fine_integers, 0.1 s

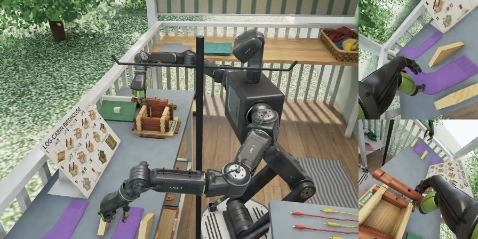R 507 -286 209, -1 1 -100, 30 96 0, 18, tips 16 32 123, 24 65 125, 7 65 124, -10 43 56, -22 42 51. L 631 422 135, 1 6 -100, -95 30 1, 36, tips 15 -22 125, 23 -72 125, 6 -73 126, -10 -40 66, -22 -39 59. Base. Camera 492 1121 942, -10 -84 -53, -99 14 -3
50726,-28571,20905,-4687,-30915,-108,1790,1571,3171,12322,2418,6455,12499,707,6467,12447,-1045,4280,5588,-2200,4204,5093,63051,42199,13475,-18276,25006,647,3568,1532,-2150,12471,2319,-7172,12495,597,-7265,12554,-988,-4033,6595,-2165,-3917,5927,0,0,0

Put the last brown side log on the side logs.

50645,-28702,20551,-4885,-30838,288,312,1872,6184,11014,2084,4798,11912,590,4969,11835,-1065,4293,5583,-2141,4141,5104,63044,42192,13484,-18271,24997,661,3571,1542,-2149,12475,2322,-7168,12497,595,-7261,12557,-989,-4038,6584,-2147,-3917,5929,4,-1,-2
